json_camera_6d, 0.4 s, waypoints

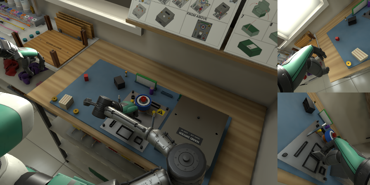R -43 122 887, 21 73 65, 50 -65 57, 0, tips 15 38 124, 24 53 125, 6 53 125, -10 42 56, -22 42 51. L -461 -102 926, -3 67 74, -49 64 -59, 34, tips 15 -22 124, 24 -71 125, 6 -72 126, -10 -40 66, -22 -39 59. Base. Camera 811, 4 -66 -75
{"right": {"position": [-0.043, 0.122, 0.887], "rotation": [-0.840, -0.208, 0.501, 0.502, -0.648, 0.573], "gripper": 0.000, "thumb": [0.015, 0.038, 0.124], "index": [0.024, 0.053, 0.125], "middle": [0.006, 0.053, 0.125], "ring": [-0.010, 0.042, 0.056], "little": [-0.022, 0.042, 0.051]}, "left": {"position": [-0.461, -0.102, 0.926], "rotation": [0.869, 0.386, -0.308, -0.493, 0.635, -0.595], "gripper": 0.034, "thumb": [0.015, -0.022, 0.124], "index": [0.024, -0.071, 0.125], "middle": [0.006, -0.072, 0.126], "ring": [-0.010, -0.040, 0.066], "little": [-0.022, -0.039, 0.059]}, "base": [0.000, 0.000, 0.000]}

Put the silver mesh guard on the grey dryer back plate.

{"right": {"position": [-0.044, 0.126, 0.891], "rotation": [-0.840, -0.208, 0.500, 0.502, -0.649, 0.572], "gripper": 0.000, "thumb": [0.016, 0.047, 0.121], "index": [0.023, 0.049, 0.124], "middle": [0.006, 0.047, 0.122], "ring": [-0.011, 0.043, 0.056], "little": [-0.021, 0.041, 0.051]}, "left": {"position": [-0.462, -0.102, 0.926], "rotation": [0.869, 0.386, -0.308, -0.493, 0.635, -0.595], "gripper": 0.034, "thumb": [0.015, -0.022, 0.124], "index": [0.024, -0.071, 0.125], "middle": [0.006, -0.072, 0.126], "ring": [-0.010, -0.040, 0.065], "little": [-0.021, -0.039, 0.059]}, "base": [0.000, 0.000, 0.000]}
